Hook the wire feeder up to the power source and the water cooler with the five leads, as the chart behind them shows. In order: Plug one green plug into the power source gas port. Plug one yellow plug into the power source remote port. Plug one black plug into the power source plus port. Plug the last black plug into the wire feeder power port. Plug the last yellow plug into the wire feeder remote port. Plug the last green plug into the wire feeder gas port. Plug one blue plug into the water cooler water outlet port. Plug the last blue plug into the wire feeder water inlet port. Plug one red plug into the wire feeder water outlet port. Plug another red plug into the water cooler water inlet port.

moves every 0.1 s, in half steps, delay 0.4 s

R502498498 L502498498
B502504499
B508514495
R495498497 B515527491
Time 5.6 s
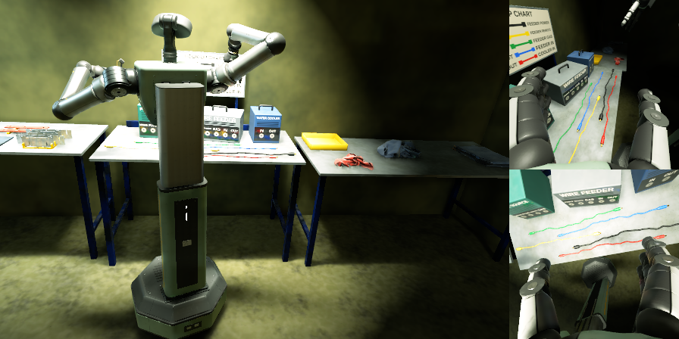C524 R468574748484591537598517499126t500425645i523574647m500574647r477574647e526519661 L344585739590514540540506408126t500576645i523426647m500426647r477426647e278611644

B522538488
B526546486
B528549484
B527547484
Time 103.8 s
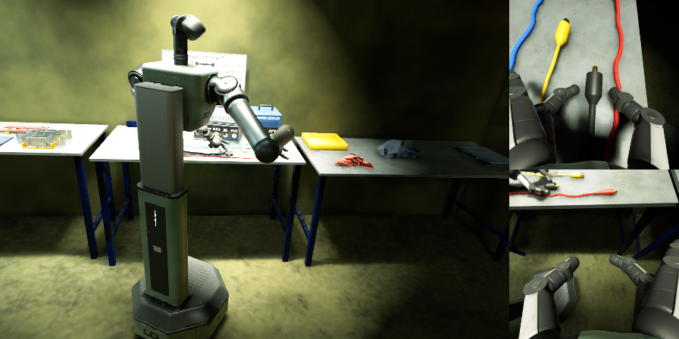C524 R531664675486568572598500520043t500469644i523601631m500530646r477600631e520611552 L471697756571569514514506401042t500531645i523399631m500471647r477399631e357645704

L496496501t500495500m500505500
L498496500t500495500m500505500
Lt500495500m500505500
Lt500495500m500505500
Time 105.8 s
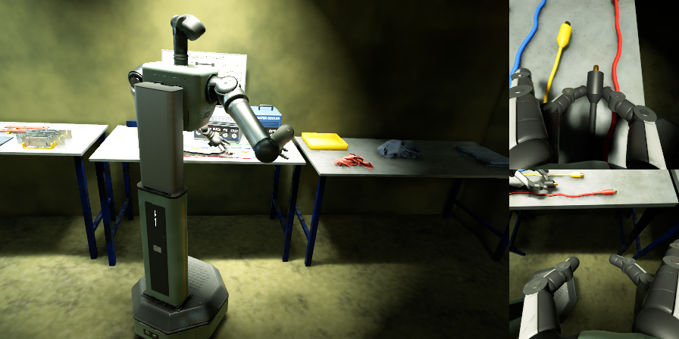C524 R531664675486568572598500520043t500469644i523601631m500530646r477600631e520611552 L470692757571569514513507401018t500519644i523410639m500484646r477410639e355644705

Li500505502r500505502
hold
R498498498
L485484505500490500500i500504502r500504502
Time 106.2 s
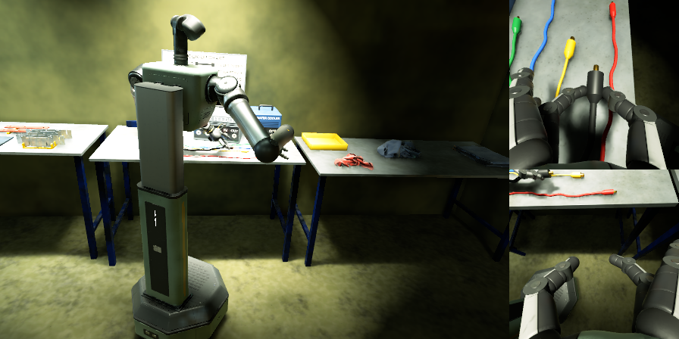C524 R531664675486568572598500520043t500469644i523601631m500530646r477600631e520611552 L470685757571569514513507401018t500519644i523414641m500484646r477414641e355643707

L464464518498476500500
L450452527498466502500
L444450530500464502500
L444456530500464500500
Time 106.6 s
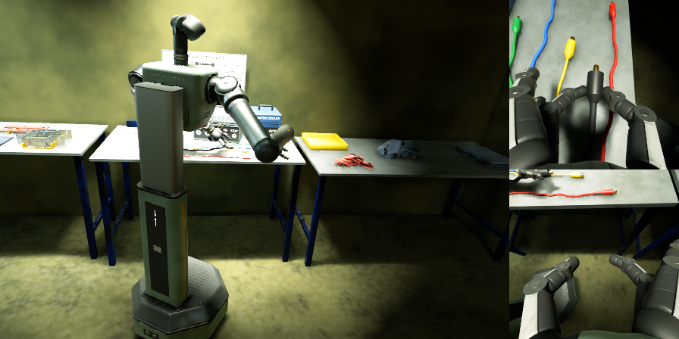C524 R531664675486568572598500520043t500469644i523601631m500530646r477600631e520611552 L470684757571569515514506401018t500519644i523419644m500484646r477419644e354643706

L442466532498464500500
L440476532498464502500e474496490
L439484533500464502500e474496488
L437490535500462502500e475500486
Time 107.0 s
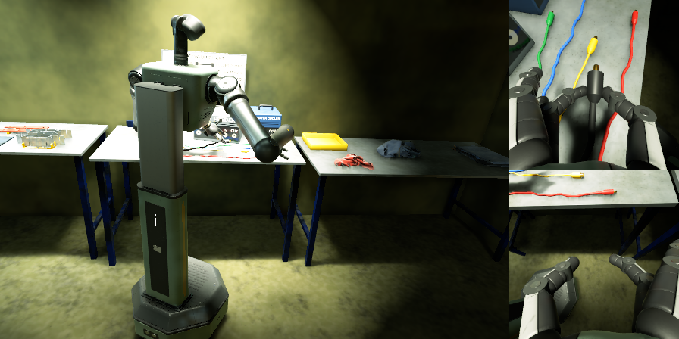C524 R531664675486568572598500520043t500469644i523601631m500530646r477600631e520611552 L459675763565570531538506408018t500519644i523422645m500484646r477422645e347643703

L439496535500464502500
L437498537500464502500
L437500535498464502500
L435502535498464502500
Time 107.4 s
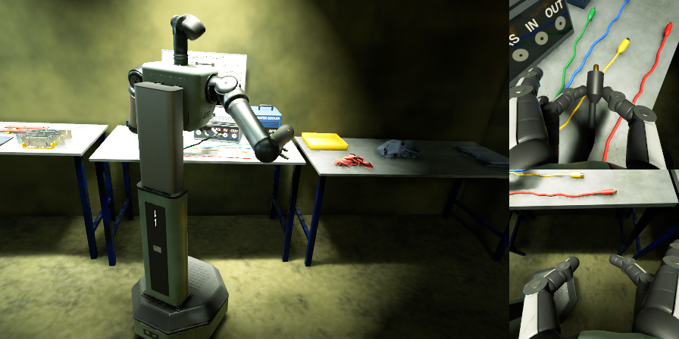C524 R532664675486568572598500520043t500469644i523601631m500530646r477600631e520611552 L446670771553571546562505421018t500519644i523423645m500484646r477423645e342643700

L437504537500462502500e478490500
L435510537500462502500e475486506
L433516538500464502500e480490503
L435520537500464502500e489496498
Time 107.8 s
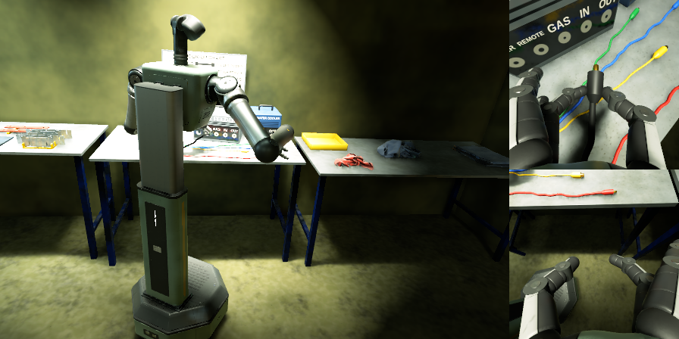C524 R531664675486568572598500520043t500469644i523601631m500530646r477600631e520611552 L434670778540572557579506438018t500519644i523423645m500484646r477423645e339643698

L437522535500464502500e493492507
L451534533498466502500e492484524
L472550527500472500500
L486550527500478500500
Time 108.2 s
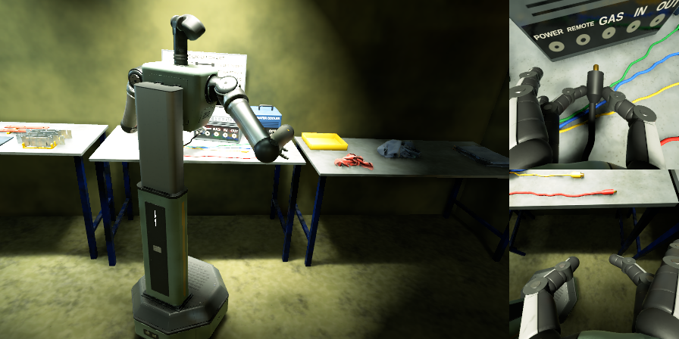C524 R531664675486568572598500520043t500469644i523601631m500530646r477600631e520611552 L418673788520572566594506465018t500519644i523423645m500484646r477423645e335641698

L494536527500486502500
L501518520
hold
hold
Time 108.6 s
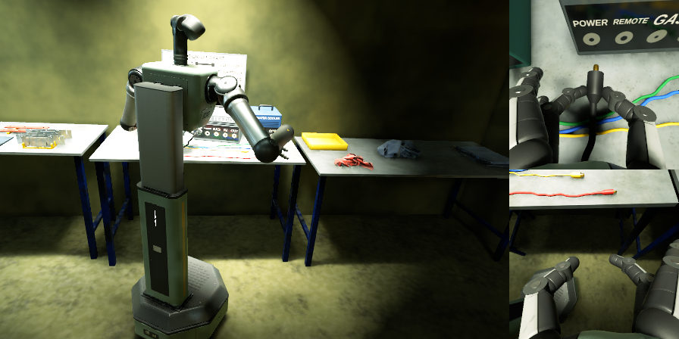C524 R531664675486568572598500520043t500469644i523601631m500530646r477600631e520611552 L409683795503573568599506488018t500519644i523423645m500484646r477423645e335638703

L498498498
hold
hold
hold
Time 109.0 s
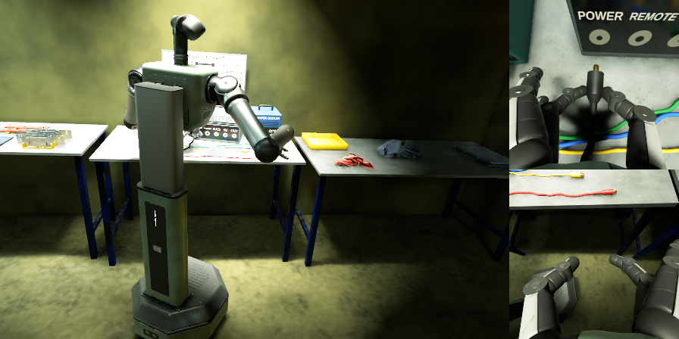C524 R531664675486568572598500520043t500469644i523601631m500530646r477600631e520611552 L410686799500573568599507493018t500519644i523423645m500484646r477423645e337638705

hold
hold
L500498498
hold
hold
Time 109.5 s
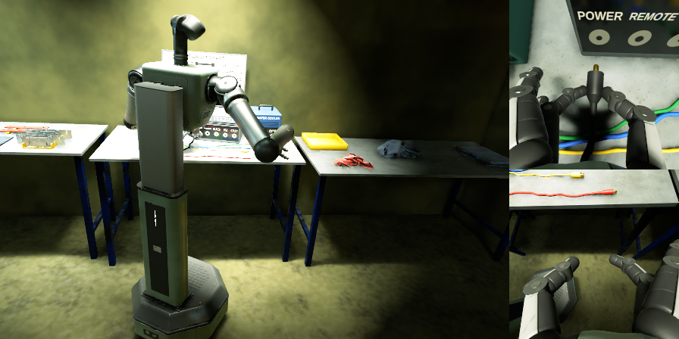C524 R531664675486568572598500520043t500469644i523601631m500530646r477600631e520611552 L410686799500573569599507492018t500519644i523423645m500484646r477423645e337638705

L498498502
L502492522500498500500
L505486544
L506488546500498500500
L504492534
L499494516
hold
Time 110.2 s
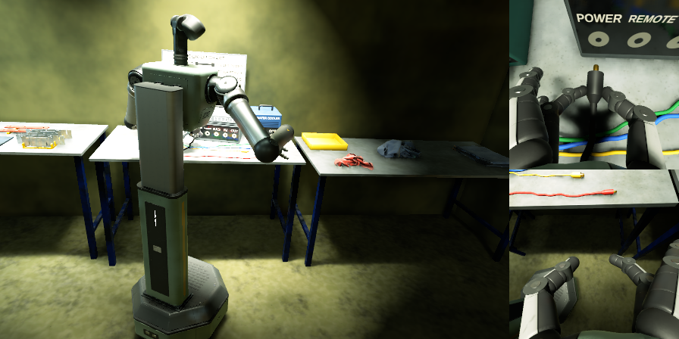C524 R531664675486568572598500520043t500469644i523601631m500530646r477600631e520611552 L410686802499573569600507493018t500519644i523423645m500484646r477423645e341638707

hold
L498498498
hold
L501498504498500498500
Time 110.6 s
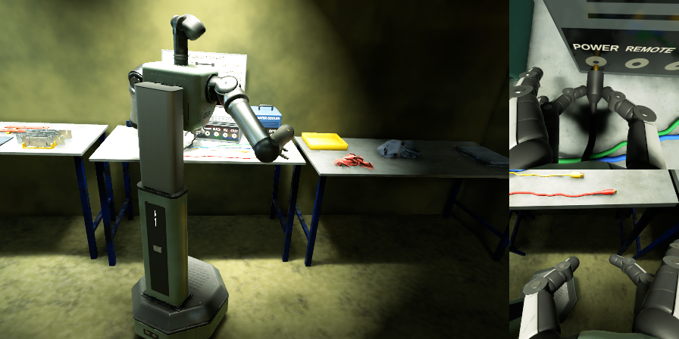C524 R532664675486568572598500520043t500469644i523601631m500530646r477600631e520611552 L411684809499573568600507494018t500519644i523423645m500484646r477423645e344639709

L501498506496500499500
L499498508
L500498510
Le502494512
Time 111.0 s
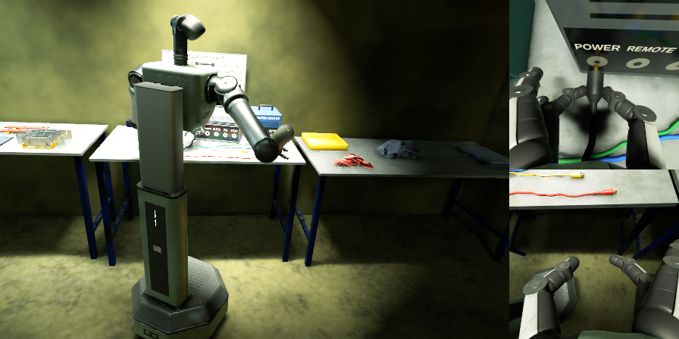C524 R531664675486568572598500520043t500469644i523601631m500530646r477600631e520611552 L411684809499573568600507494018t500519644i523423645m500484646r477423645e344639709

hold
hold
L498498500
hold
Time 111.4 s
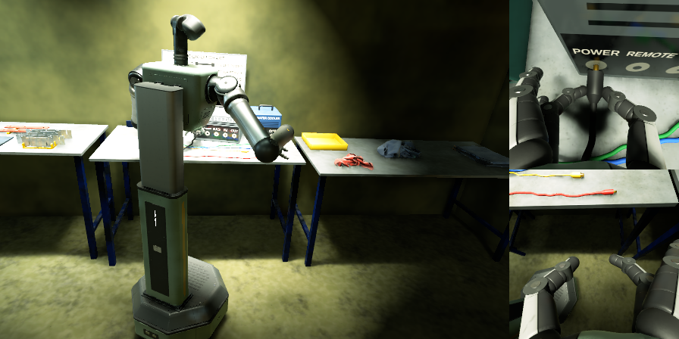C524 R531664675486568572598500520043t500469644i523601631m500530646r477600631e520611552 L411685811499574567600507494018t500519644i523423645m500484646r477423645e346639709

L498498511
L499498520
L500498526
L499498529
L498498527
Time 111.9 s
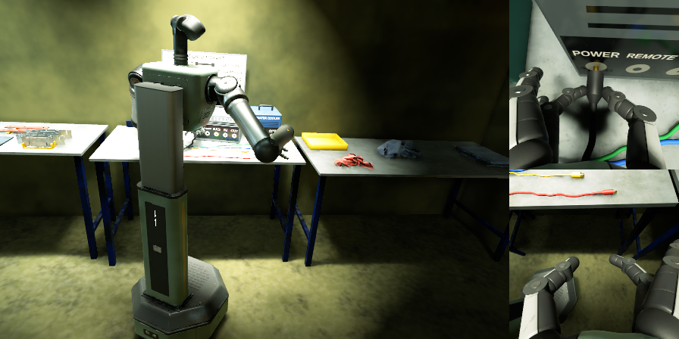C524 R531664675486568572598500520043t500469644i523601631m500530646r477600631e520611552 L411684811499574567600507494018t500519644i523423645m500484646r477423645e346638710

hold
hold
L496498503
L496498488
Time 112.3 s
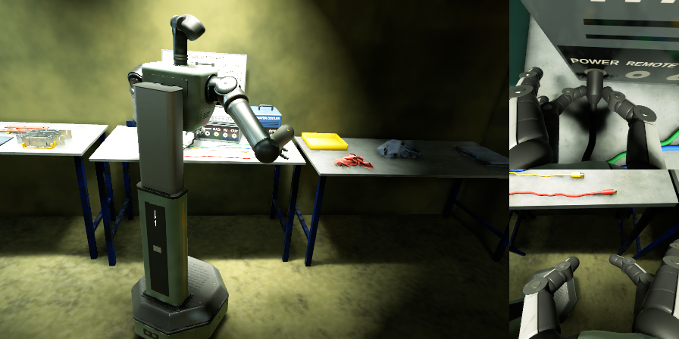C524 R531664674486568572598500520043t500469644i523601631m500530646r477600631e521611552 L412685814499574567600507494018t500519644i523423645m500483645r477423645e349638712

L496498488
hold
hold
L497498496t500480491m500531484
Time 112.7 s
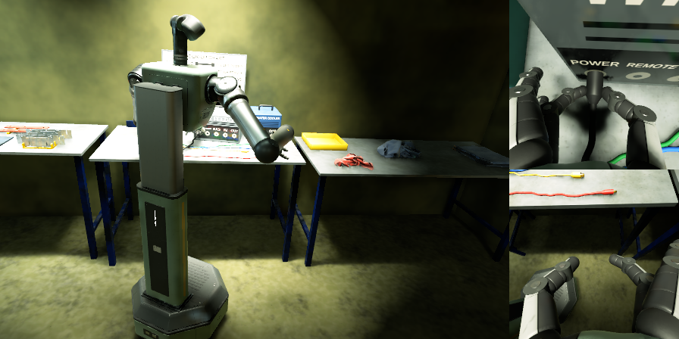C524 R531664675486568572598500520043t500469644i523601631m500530646r477600631e520611552 L412685814499574567600507494018t500519644i523423645m500483646r477423645e347638711

L498498500t500493497m500511496
Lt500501500m500500501
Lm500499500
hold
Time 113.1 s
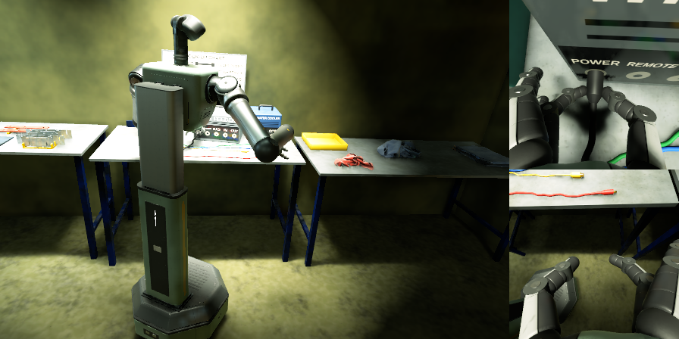C524 R531664675486568572598500520043t500469644i523601631m500530646r477600631e520611552 L412685814499574567600506494018t500519644i523423645m500483646r477423645e347638711

Lt500500499m500500499
Lt500502500m500498500
L497494496t500507500i500492496m500492500r500492496
L500470486t500511500i500486492m500489500r500486492
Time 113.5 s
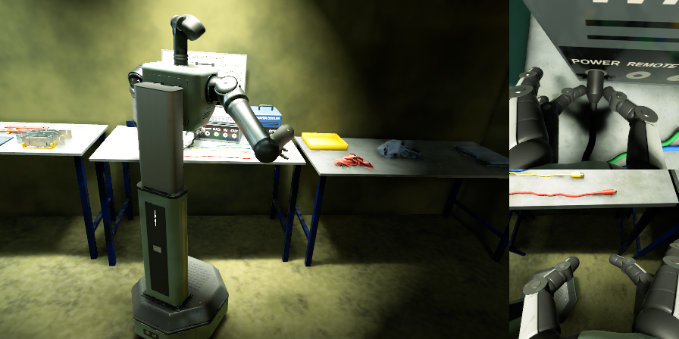C524 R531664675486568572598500520043t500469644i523601631m500530646r477600631e520611552 L412685814499574567600507494023t500522644i523423645m500481646r477423645e347638711

L506448477500502500500t500509500i500483490m500491500r500483490
L527454469500516500500t500504500i500487491r500487491
L549476463500530500500i500488492m500499500r500488492e504510485
L559488464502536500500i500492493r500492493e506510487
L561492463500538498500i500494495r500494495e512512486
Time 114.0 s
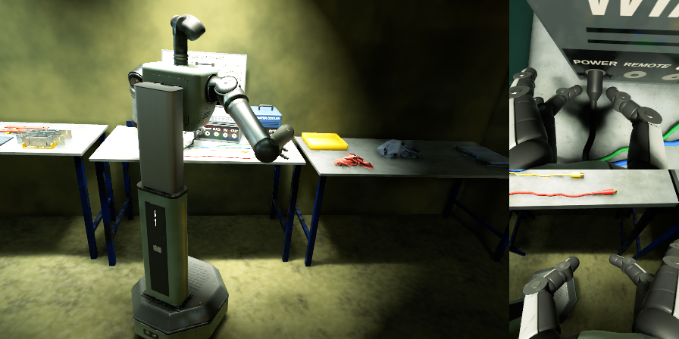C524 R531664675486568572598500520043t500469644i523601631m500530646r477600631e520611552 L412679811500574567600507493041t500530644i523411639m500472646r477411639e347639710

L561496463500538498500
L561496465500538498500
L561500463500538498500
L559498464500538498500
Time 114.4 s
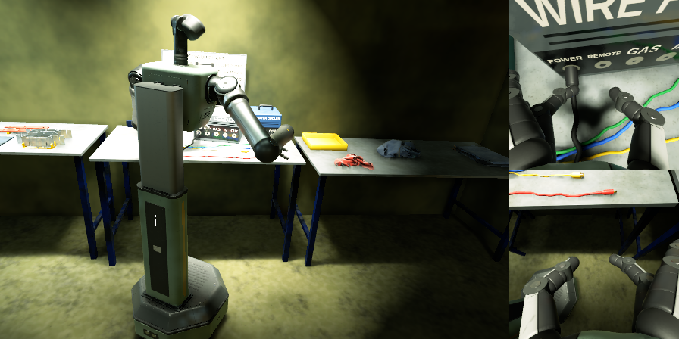C524 R531664675486568572598500520043t500469644i523601631m500530646r477600631e520611552 L425675803516574565595507469043t500531644i523399630m500471646r477399630e348642707

L561498463500538498500e517502505
L559498466500536498500e516496512
L559500466500536498500
L559498466500538498500
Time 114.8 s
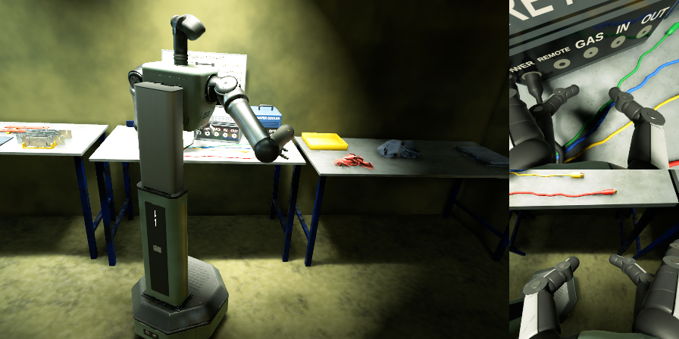C524 R531664675486568572598500520043t500469644i523601631m500530646r477600631e520611552 L439675796535573558582506443043t500531644i523398629m500471646r477398629e352644705

L559498464500538498500
L561496465500538498500
L561498465500538498500
L561498465502538498500
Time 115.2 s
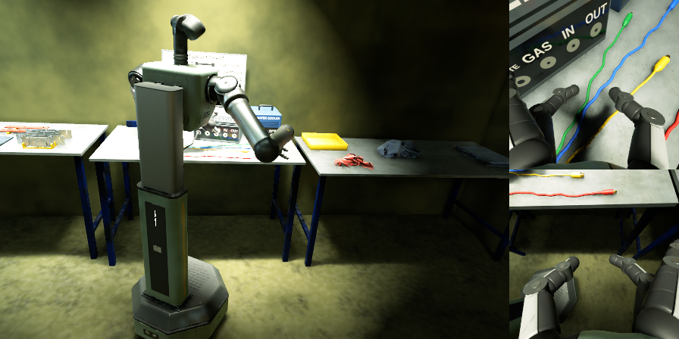C524 R531664675486568572598500520043t500469644i523601631m500530646r477600631e520611552 L453675788550573547563506423043t500531644i523398629m500471646r477398629e357643707

L559504466502538500500e533482529
L559508466500538500500e538480532
L560514468500536498500
L556518468500534498500
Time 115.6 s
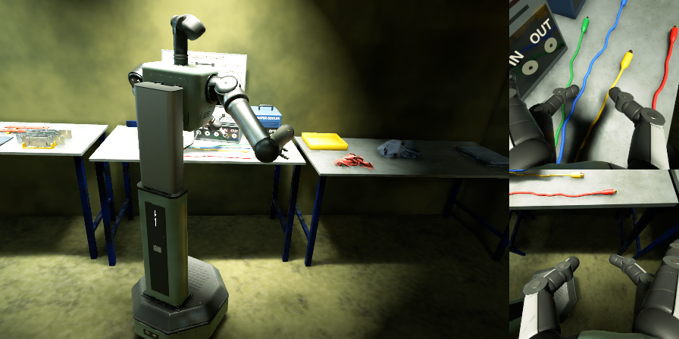C524 R531664675486568572598500520043t500469644i523601631m500530646r477600631e520611552 L465675781561572533542506409043t500531644i523398629m500471646r477398629e362642710

L533510480500522498500
L509502492
hold
hold
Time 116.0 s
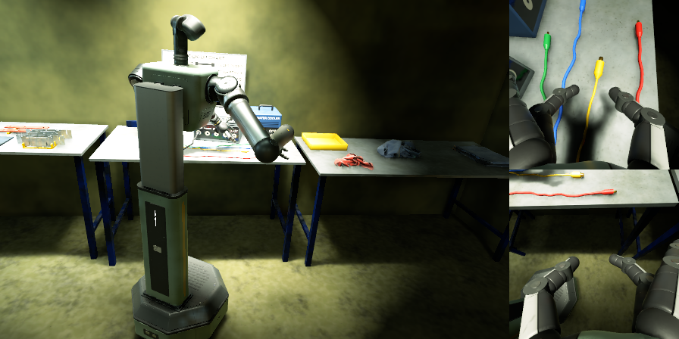C524 R532664675486568572598500520043t500469644i523601631m500530646r477600631e520611552 L481678773568572513512506401043t500531644i523398629m500471646r477398629e373637717

hold
L498498500
L509510507498502500500
L529534515496504501500t500496500i500501501m500507499r500501501
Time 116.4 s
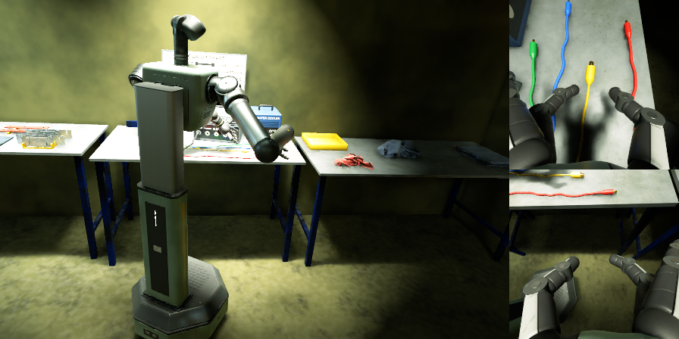C524 R531664675486568572598500520043t500469644i523601631m500530646r477600631e520611552 L482679772569571511509506401043t500531644i523398629m500471646r477398629e374637717

L542552519494504501500t500499500i500499500m500501500r500499500
L539554518494504499500t500497500m500504500
L526548512496504499500t500500501m500498501
L509540505
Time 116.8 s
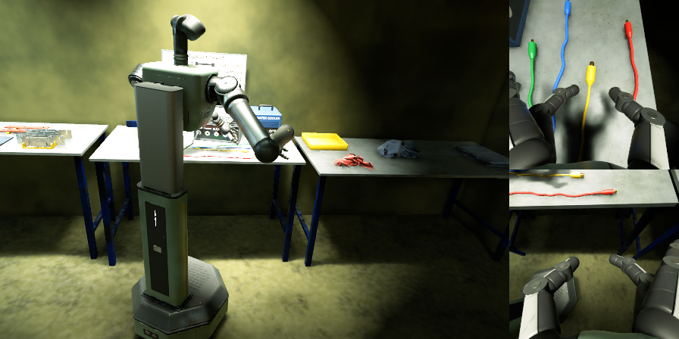C524 R531664675486568572598500520043t500469644i523601631m500530646r477600631e520611552 L485683773569572508507505400041t500530644i523398629m500472646r477398629e378635719

L498530500
L495520497
L496512499
hold
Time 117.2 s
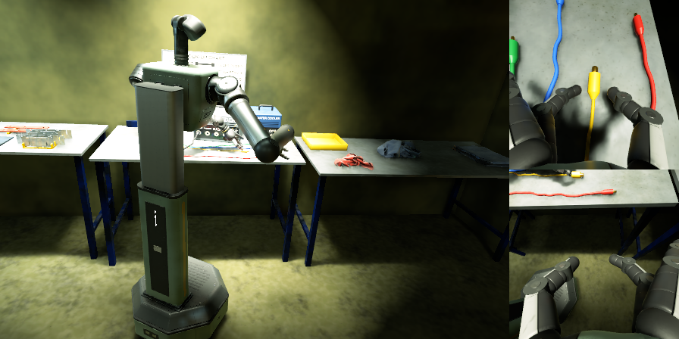C524 R532664675486568572598500520043t500469644i523601631m500530646r477600631e520611552 L492694776569572504504501400039t500529645i523397629m500473647r477397629e388630722

hold
hold
hold
hold
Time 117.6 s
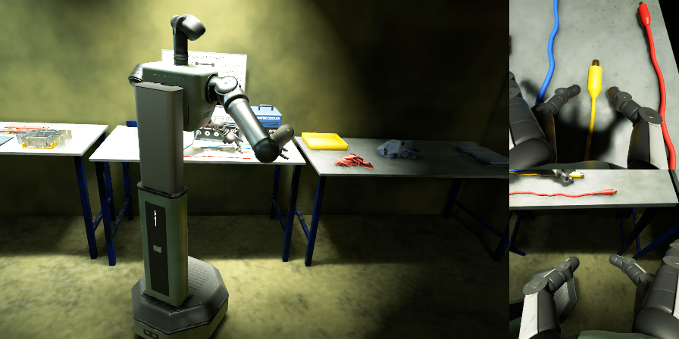C524 R531664675486568572598500520043t500469644i523601631m500530646r477600631e520611552 L492697776569572504504501400039t500529645i523397629m500472647r477397629e389631721

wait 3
L496500499
L496502499
hold
L498500498
hold
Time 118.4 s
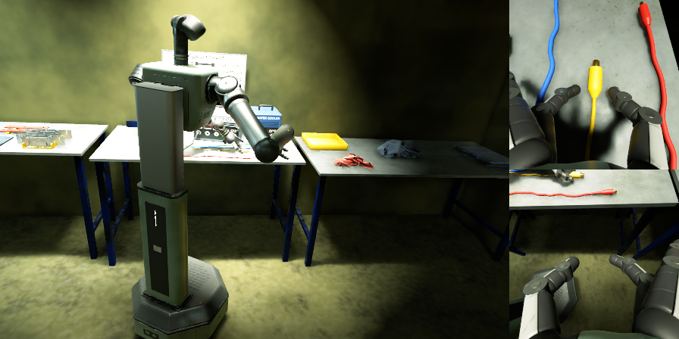C524 R532664675486568572598500520043t500469644i523601631m500530646r477600631e520611552 L492697776569572504505501400039t500529645i523397629m500472647r477397629e389631721

hold
L498502498t500500499
L498506498
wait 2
L498500498m500502500
L498496498t500496501m500505500
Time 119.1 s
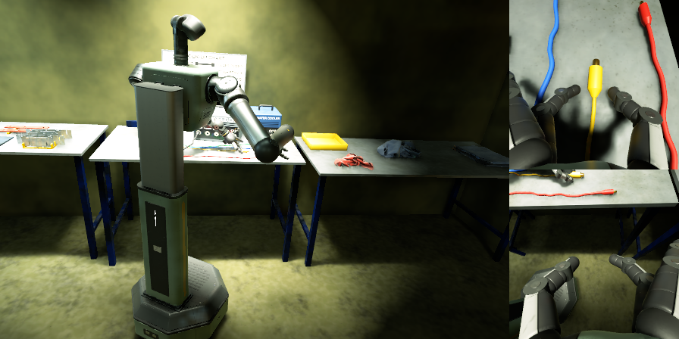C524 R531664675486568572598500520043t500469644i523601631m500530646r477600631e520611552 L492698776570572504504501400039t500529645i523397629m500472647r477397629e389630721

Lm500505500
Lm500505500
Lt500495500m500505500
Lt500495500m500505500
L498500498t500495500m500505500
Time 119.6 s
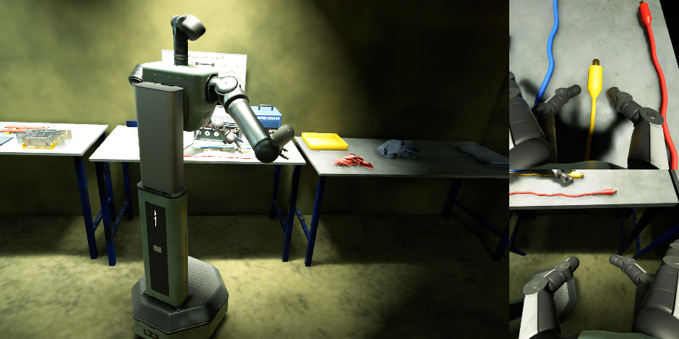C524 R532664675486568572598500520043t500469644i523601631m500530646r477600631e520611552 L492698776569572504505501400035t500528645i523397629m500475647r477397629e389631721

Lt500495500m500505500
L496502499t500495500m500505500
L496502501t500495500m500506500
Lt500497500m500501500
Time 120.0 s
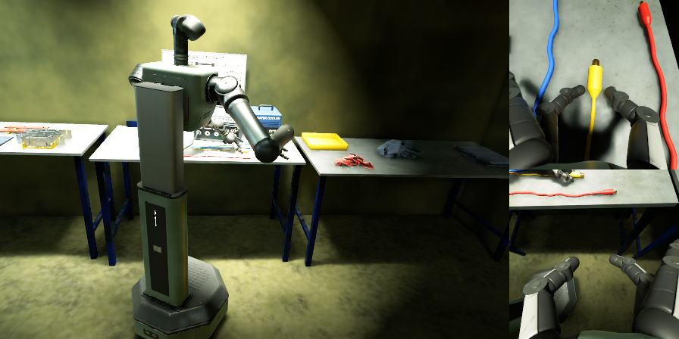C524 R531664675486568572598500520043t500469644i523601631m500530646r477600631e520611552 L492698776569572504505501400025t500523645i523397629m500481647r477397629e389631721

Lt500489496i500503502m500516493r500503502
Lt500479490i500505505m500530483r500505505
L498500500t500472485i500506505m500539474r500506505
L498492498t500477488i500506505m500530481r500506505
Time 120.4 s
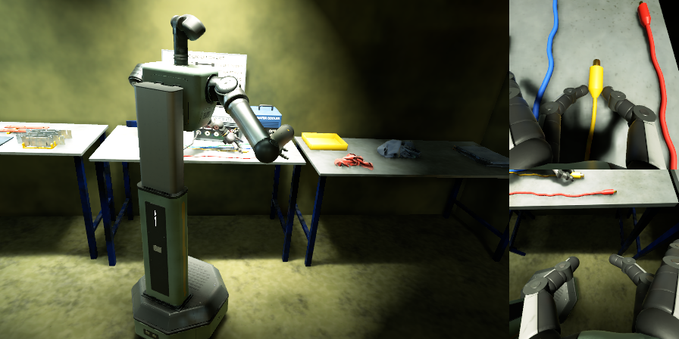C524 R531664675486568572598500520043t500469644i523601631m500530646r477600631e520611552 L492697776570572504504501400018t500520646i523397629m500485647r477397629e389631721

L497482496i500506505r500506505
L498470498t500481491i500507505m500525486r500506505
L498460500500500500500t500485494i500507505m500519490r500507505
L498452500t500490497m500512495r500507505
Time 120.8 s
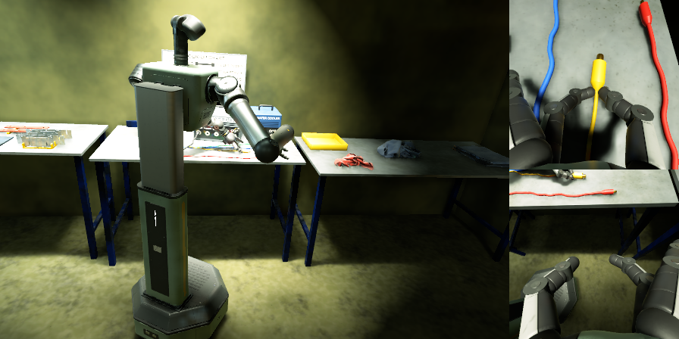C524 R532664675486568572598500520043t500469644i523601631m500530646r477600631e520611552 L492698776569572504505501400003t500514643i523402633m500494643r477401632e389631721

L500452498t500494498i500504503m500506498r500503502
L500468498t500497499i500501500m500502500
Li500497498r500497498
Li500494495
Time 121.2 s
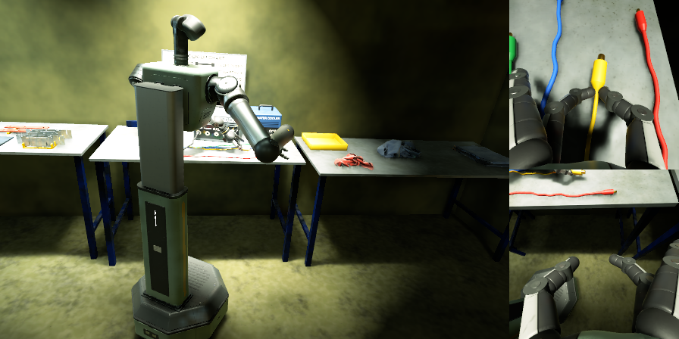C524 R531664675486568572598500520043t500469644i523601631m500530646r477600631e520611552 L491691776569572504505501400003t500515644i523410639m500494643r477408638e387631722

Lt500496499i500491494r500497497
L498496498r500496497
Lr500498498
L475486498t500498499i500496497m500501499r500498498
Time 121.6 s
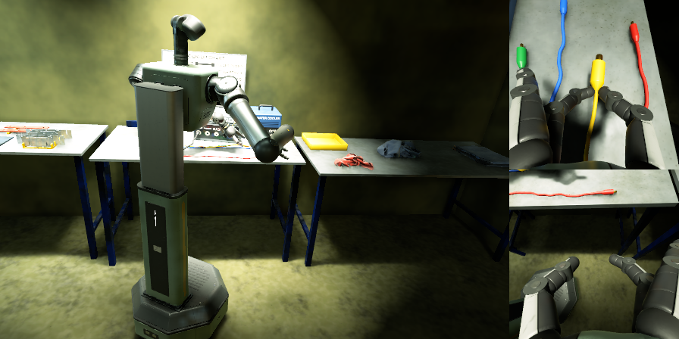C524 R531664675486568572598500520043t500469644i523601631m500530646r477600631e520611552 L492686776569572504505501400004t500515644i523412641m500493644r477409639e387631722

L439464498500498500500t500505500i500496497m500493501r500496497
L409450501500496500500t500512501i500496497m500483502r500492494e421514499
L398452499500496500500t500514501i500496496m500481502r500492494
L394466499500498500500i500496496
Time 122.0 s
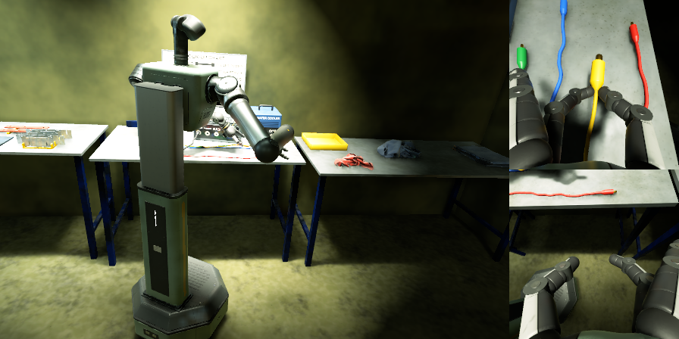C524 R531664675486568572598500520043t500469644i523601631m500530646r477600631e520611552 L492686776569572504505501400004t500515644i523406637m500493645r477406636e387631722

L392484500500498500500
L391494500500498500500i500494495
L390498498500496500500
L390498498
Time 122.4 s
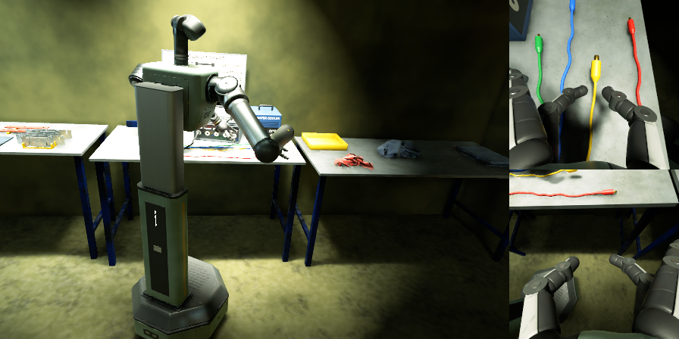C524 R531664675486568572598500520043t500469644i523601631m500530646r477600631e520611552 L472676776569572507508502400030t500525645i523403634m500477647r477398630e367635720

L388500498500498500500e409486479
L389500500502496500500e404476482
L389500500e411476476
L390498498500498500500
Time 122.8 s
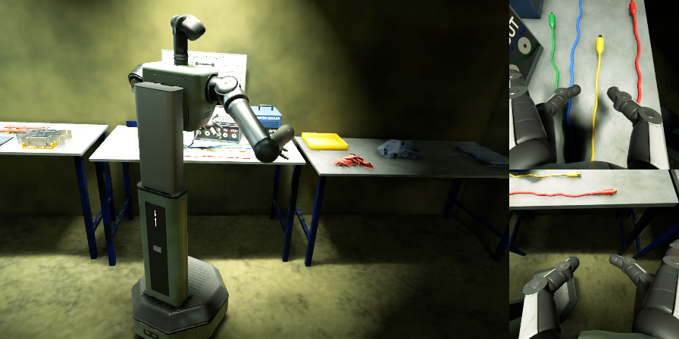C524 R532664675486568572598500520043t500469644i523601631m500530646r477600631e520611552 L449675776569572509510503401039t500529645i523399631m500473647r477398630e349636715

L391498500500496500500
L392500500502496500500
L390500498502496500500
L388498498
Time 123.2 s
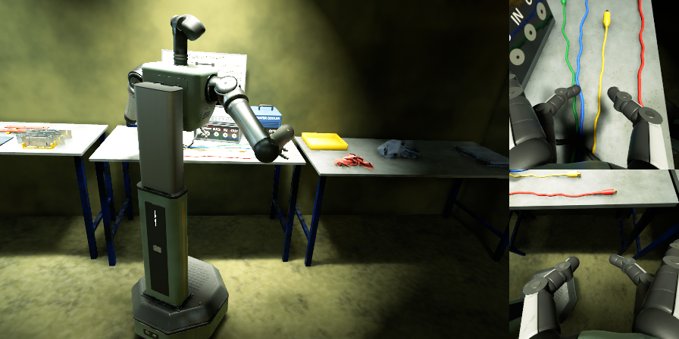C524 R531664675486568572598500520043t500469644i523601631m500530646r477600631e520611552 L424675777568572512513504401039t500529645i523398629m500473647r477398630e329631710

L391498500500496500500
L391500500
L392500498500496500500
L392498498502496500500
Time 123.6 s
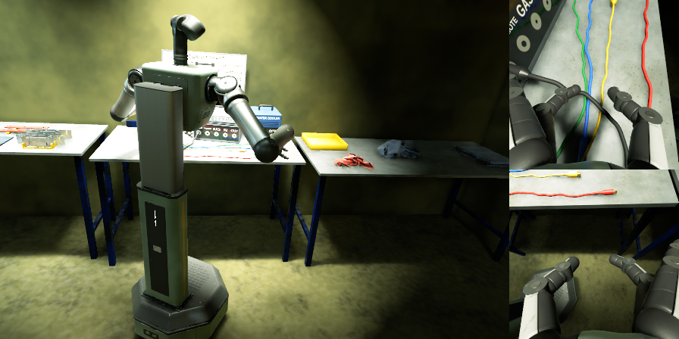C524 R531664675486568572598500520043t500469644i523601631m500530646r477600631e520611552 L401675777568572514516505401039t500529645i523398629m500473647r477398630e315625702

L392498498
L417498500500498500500
L459498499
hold
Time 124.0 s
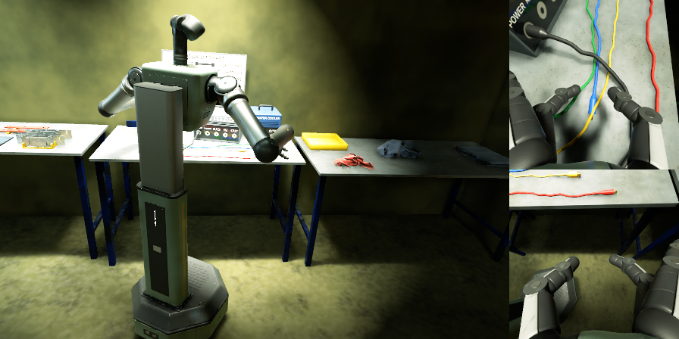C524 R531664675486568572598500520043t500469644i523601631m500530646r477600631e520611552 L377675777567572517519505402039t500529645i523398629m500473647r477398630e304617695

hold
hold
hold
L500500498
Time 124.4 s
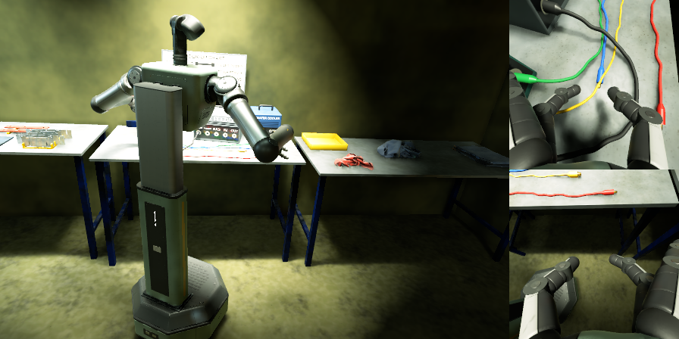C524 R531664675486568572598500520043t500469644i523601631m500530646r477600631e520611552 L363675777568572518520506402039t500529645i523398629m500473647r477398630e300614693

L502500498
hold
hold
hold
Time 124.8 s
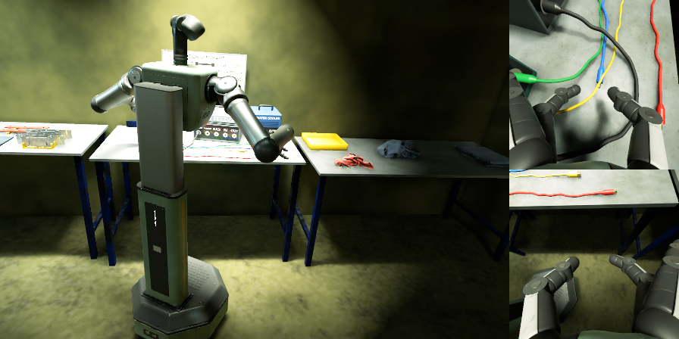C524 R531664675486568572598500520043t500469644i523601631m500530646r477600631e520611552 L363675777567572518520506402039t500529645i523398629m500473647r477398630e300614693

B501498499
B504492496
B508482493
B512473489
